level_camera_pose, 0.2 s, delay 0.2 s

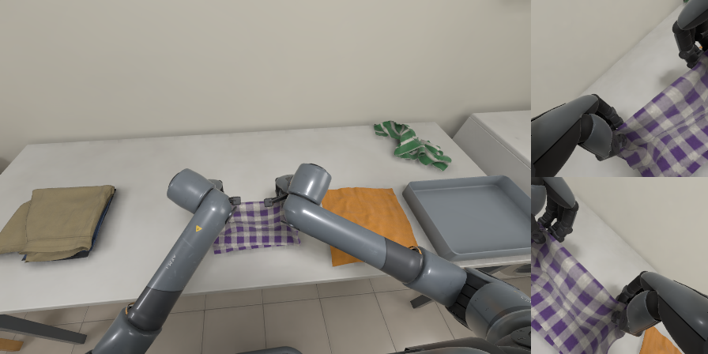R 56 567 391, 2 100 -6, -22 6 97, 0, tips 18 41 122, 24 58 125, 6 58 125, -13 51 121. L -140 566 376, -1 100 -8, 5 -8 -100, 1, tips 17 -42 121, 25 -59 124, 6 -60 124, -13 -55 121. Base. Head -7 49. Camera 1488, 0 75 66, 100 0 0
R514642348502600494478506597000t500500500i500500500m500500500r500500500 L465642344499600492505492400001t500500500i500500500m500500500r500500500 B500500500 E500500

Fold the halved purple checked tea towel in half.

R513649355504599485478515596000t503523490i498482492m500491496 L464648351499599484504484401000t502481491i499515494m500507497
